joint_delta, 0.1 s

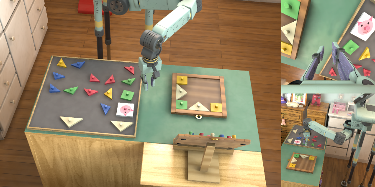R joints -79 105 82 108 74 93 -57, 652 176 818, -1 0 -100, 43 -90 -1, 24. Torso joints 522. Base. Camera 1782 208 2022, -66 -4 -75, -9 100 3

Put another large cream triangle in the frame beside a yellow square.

R590499510472505496440500 T502 B500500500
